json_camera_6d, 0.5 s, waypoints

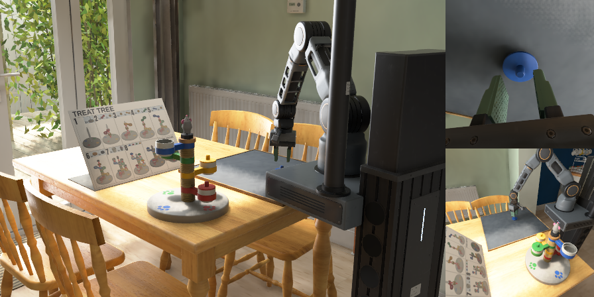R 228 35 1927, -1 97 25, -98 -5 19, 36. Base. Camera 592, 0 -97 -25
{"arm": {"position": [0.228, 0.035, 1.927], "rotation": [-0.196, 0.241, -0.950, -0.981, -0.054, 0.189], "gripper": 0.036}, "base": [0.000, 0.000, 0.000]}

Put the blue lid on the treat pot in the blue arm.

{"arm": {"position": [0.228, 0.067, 1.935], "rotation": [-0.191, 0.243, -0.951, -0.982, -0.050, 0.185], "gripper": 0.036}, "base": [0.000, 0.000, 0.000]}
